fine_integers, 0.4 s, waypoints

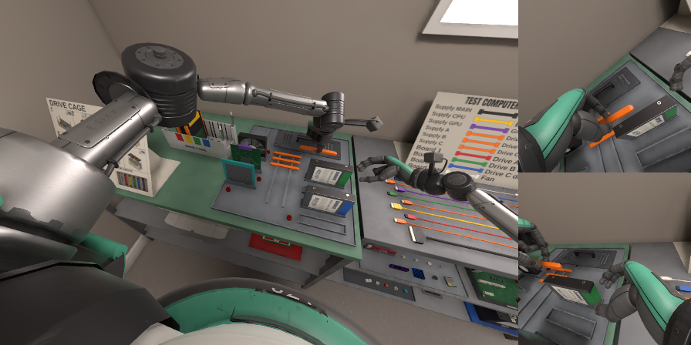R 551 -210 101, -2 74 -67, 100 2 -1, 36, tips 15 21 124, 24 72 125, 6 72 125, -10 40 66, -22 39 59. L 570 -46 159, -1 0 -100, -100 -1 1, 0, tips 15 -36 124, 16 -59 125, 6 -44 64, -10 -41 57, -22 -41 51. Base. Head 17 49. Camera 88 22 564, 61 19 -77, 28 -96 -1
55148,-20950,10145,-17067,-17336,-7524,3581,1521,2139,12416,2421,7226,12499,647,7215,12515,-957,4007,6578,-2166,3878,5918,57040,-4641,15851,22278,-22100,-156,0,1489,-3649,12420,1611,-5862,12496,649,-4411,6418,-1019,-4113,5672,-2157,-4103,5131,0,0,0,2882,8494

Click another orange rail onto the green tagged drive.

55082,-20900,10134,-17035,-17472,-7452,3583,1533,2131,12415,2418,7230,12497,644,7219,12512,-960,4000,6580,-2150,3879,5923,57412,-10588,13830,22112,-22244,-65,88,1595,-4713,12083,1765,-4841,12147,643,-4454,6356,-1027,-4167,5635,-2113,-4105,5098,-15,-32,-4,2874,8468
